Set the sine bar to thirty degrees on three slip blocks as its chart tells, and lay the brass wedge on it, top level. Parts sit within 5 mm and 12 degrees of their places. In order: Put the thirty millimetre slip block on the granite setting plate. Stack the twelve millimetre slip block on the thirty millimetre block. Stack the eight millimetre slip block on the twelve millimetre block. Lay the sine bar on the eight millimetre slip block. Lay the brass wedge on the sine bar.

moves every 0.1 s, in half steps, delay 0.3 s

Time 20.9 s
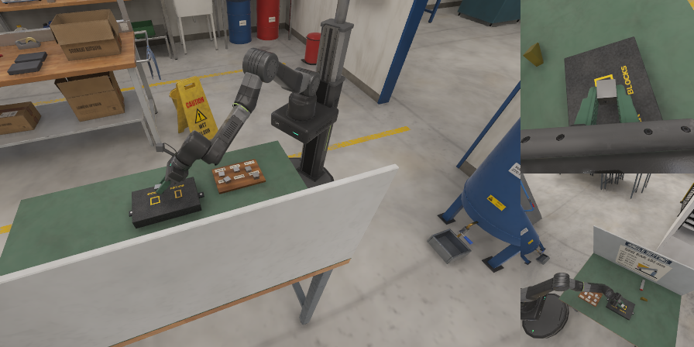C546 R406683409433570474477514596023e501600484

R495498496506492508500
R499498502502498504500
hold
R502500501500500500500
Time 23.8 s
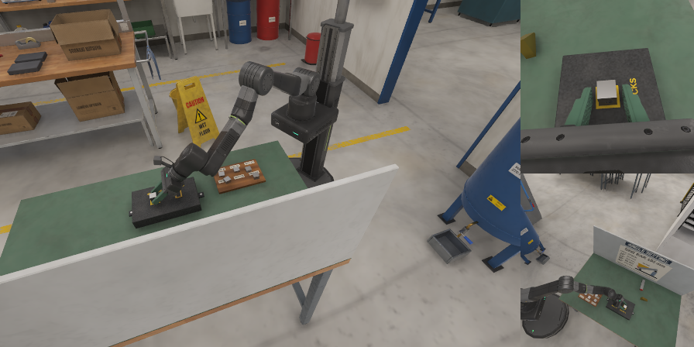C546 R401690405429565475467500594039e498610480

R593484551505506497500
R598490555505504497500
R598494555504504498500
R598496555
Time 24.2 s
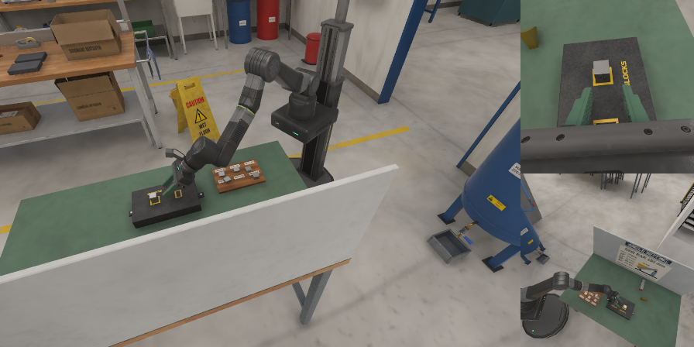C546 R413685411428566478469499595039e504597484

R599498553501502498500
R598498555
R598500555501500498500
R599504553501498498500
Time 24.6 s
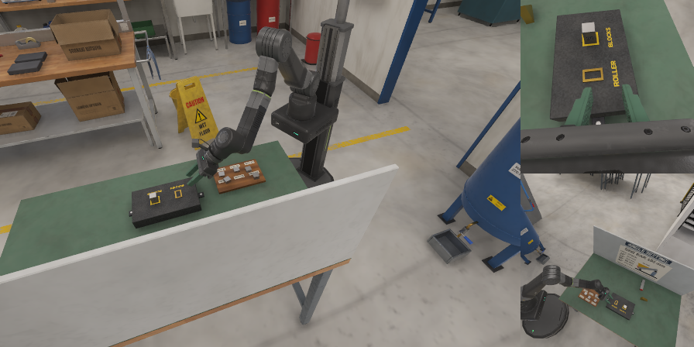C546 R434683423428567482472496596039e514583490

R599506553498496499500
R598506552498496499500
R598508552497496497500
R595512549497494497500
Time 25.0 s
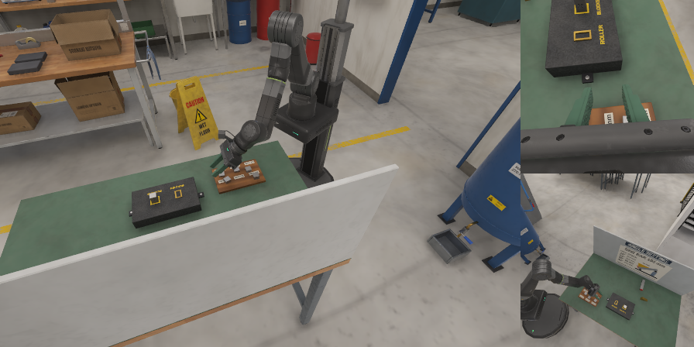C546 R456683434429568482471496596039e524573496

R585514546498494496500
R571514537498494496500
R553514527498496496500
R536512520
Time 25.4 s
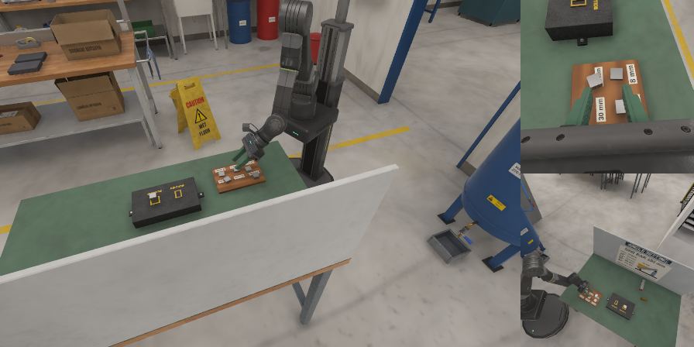C546 R476685446430568477468498595039e532567502

R518508510500498497500
hold
hold
hold
